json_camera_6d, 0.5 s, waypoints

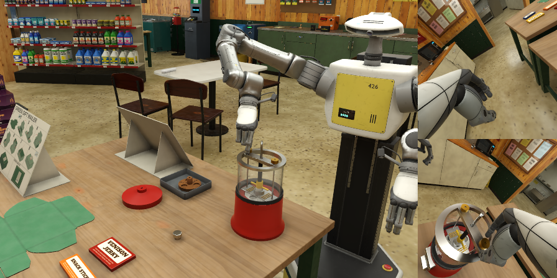R 141 31 1267, 0 93 37, -26 36 -90, 19, tips 15 26 134, 17 76 135, 6 47 79, -11 44 71. L 514 237 992, 0 93 37, 50 -32 81, 30, tips 15 -27 134, 25 -73 135, 7 -74 135, -11 -44 71. Base. Camera 794, 0 -93 -37
{"right": {"position": [0.141, 0.031, 1.267], "rotation": [0.966, 0.097, -0.241, -0.260, 0.359, -0.897], "gripper": 0.019, "thumb": [0.015, 0.026, 0.134], "index": [0.017, 0.076, 0.135], "middle": [0.006, 0.047, 0.079], "ring": [-0.011, 0.044, 0.071]}, "left": {"position": [0.514, 0.237, 0.992], "rotation": [-0.867, -0.180, 0.464, 0.498, -0.322, 0.805], "gripper": 0.030, "thumb": [0.015, -0.027, 0.134], "index": [0.025, -0.073, 0.135], "middle": [0.007, -0.074, 0.135], "ring": [-0.011, -0.044, 0.071]}, "base": [0.000, 0.000, 0.000]}

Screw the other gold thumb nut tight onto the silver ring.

{"right": {"position": [0.141, 0.031, 1.267], "rotation": [0.966, 0.096, -0.242, -0.260, 0.359, -0.897], "gripper": 0.000, "thumb": [0.016, 0.040, 0.131], "index": [0.018, 0.058, 0.132], "middle": [0.007, 0.047, 0.077], "ring": [-0.011, 0.044, 0.069]}, "left": {"position": [0.514, 0.237, 0.992], "rotation": [-0.867, -0.180, 0.464, 0.498, -0.322, 0.805], "gripper": 0.030, "thumb": [0.015, -0.027, 0.134], "index": [0.026, -0.072, 0.135], "middle": [0.007, -0.074, 0.135], "ring": [-0.011, -0.044, 0.071]}, "base": [0.000, 0.000, 0.000]}
